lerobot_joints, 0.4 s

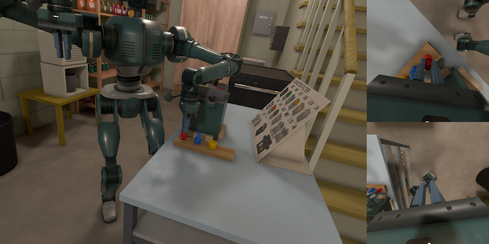R joints 140 72 -112 120 -64 105 78, 335 -315 315, 0 0 -100, -50 -87 0, 13. L joints 81 29 -93 99 -99 84 -35, 448 91 72, 0 0 -100, -96 27 0, 15. Torso joints 342. Base. Camera 1120 -310 433, -80 46 -39, 45 88 13
{"right_j1.pos": 139.6, "right_j2.pos": 71.8, "right_j3.pos": -112.1, "right_j4.pos": 119.7, "right_j5.pos": -64.3, "right_j6.pos": 104.7, "right_j7.pos": 78.3, "right_grip.pos": 12, "left_j1.pos": 81.5, "left_j2.pos": 29.3, "left_j3.pos": -93.1, "left_j4.pos": 98.8, "left_j5.pos": -98.7, "left_j6.pos": 84.0, "left_j7.pos": -35.3, "left_grip.pos": 14, "t1.pos": 342.2, "forward.pos": 0.0, "left.pos": 0.0, "turn_left.pos": 0.0}

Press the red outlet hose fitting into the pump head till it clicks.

{"right_j1.pos": 139.6, "right_j2.pos": 71.8, "right_j3.pos": -112.1, "right_j4.pos": 119.7, "right_j5.pos": -64.3, "right_j6.pos": 104.7, "right_j7.pos": 78.3, "right_grip.pos": 12, "left_j1.pos": 88.5, "left_j2.pos": 30.8, "left_j3.pos": -87.8, "left_j4.pos": 101.1, "left_j5.pos": -91.0, "left_j6.pos": 91.8, "left_j7.pos": -33.2, "left_grip.pos": 7, "t1.pos": 342.2, "forward.pos": -0.1, "left.pos": 0.1, "turn_left.pos": 0.0}
